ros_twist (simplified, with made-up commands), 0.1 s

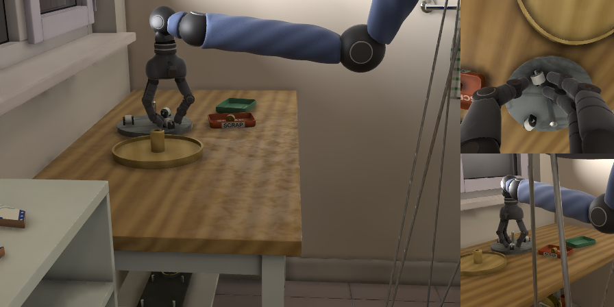R 851 -122 825, 0 0 -100, 80 60 0, 29, tips 0 -27 176, 15 27 178, -15 21 176. Base. Camera 68 1378 1255, 35 -88 -30, -93 -37 -1

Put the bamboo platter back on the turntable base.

twist: {linear: {x: -0.006, y: 0.011, z: 0.089}, angular: {x: 0.00, y: 0.00, z: 0.00}}
gripper: {position: 0.041}
thumb: {thumb_x: 0.000, thumb_y: -0.069, thumb_z: 0.001}
index: {index_x: 0.000, index_y: 0.063, index_z: -0.002}
middle: {middle_x: 0.000, middle_y: 0.068, middle_z: 0.007}
cmd_vel: {linear: {x: 0.000, y: 0.000}, angular: {z: 0.00}}
